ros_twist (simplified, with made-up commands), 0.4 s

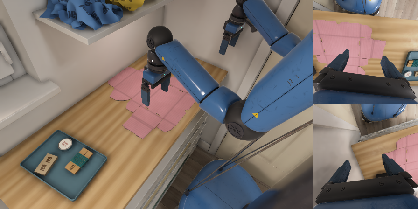R 419 -295 176, 0 0 -100, 0 100 0, 94. L 468 166 152, 0 0 -100, 0 100 0, 94. Base. Camera 139 584 674, 41 -54 -73, -75 -66 6

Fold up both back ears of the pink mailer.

right_twist: {linear: {x: 0.000, y: 0.000, z: -0.089}, angular: {x: 0.00, y: 0.00, z: 0.00}}
right_gripper: {position: 0.094}
left_twist: {linear: {x: 0.001, y: 0.000, z: -0.089}, angular: {x: 0.00, y: 0.00, z: 0.00}}
left_gripper: {position: 0.094}
cmd_vel: {linear: {x: 0.000, y: 0.000}, angular: {z: 0.000}}
